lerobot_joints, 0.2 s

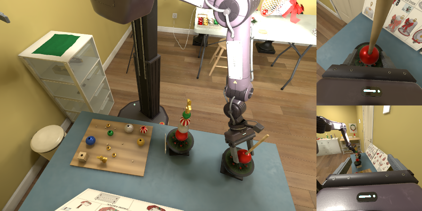R joints 68 49 -62 86 -45 58 -134, 529 -53 552, -17 98 -7, 98 17 10, 110. L joints 53 90 -148 71 22 -21 -25, 140 785 134, 30 61 -73, 90 -44 0, 71. Torso joints 900. Base. Camera 560 669 765, -49 -40 -78, -65 76 1
{"right_j1.pos": 67.7, "right_j2.pos": 48.9, "right_j3.pos": -62.1, "right_j4.pos": 86.3, "right_j5.pos": -45.0, "right_j6.pos": 58.4, "right_j7.pos": -133.5, "right_grip.pos": 100, "left_j1.pos": 53.1, "left_j2.pos": 89.6, "left_j3.pos": -147.5, "left_j4.pos": 71.1, "left_j5.pos": 22.5, "left_j6.pos": -20.7, "left_j7.pos": -24.7, "left_grip.pos": 64, "t1.pos": 900.1, "forward.pos": 0.0, "left.pos": 0.0, "turn_left.pos": 0.0}

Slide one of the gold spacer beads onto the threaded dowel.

{"right_j1.pos": 67.6, "right_j2.pos": 49.0, "right_j3.pos": -62.1, "right_j4.pos": 86.4, "right_j5.pos": -45.0, "right_j6.pos": 58.4, "right_j7.pos": -133.5, "right_grip.pos": 100, "left_j1.pos": 53.5, "left_j2.pos": 90.7, "left_j3.pos": -147.1, "left_j4.pos": 72.4, "left_j5.pos": 22.5, "left_j6.pos": -20.9, "left_j7.pos": -26.1, "left_grip.pos": 64, "t1.pos": 900.2, "forward.pos": 0.0, "left.pos": -0.1, "turn_left.pos": 0.0}
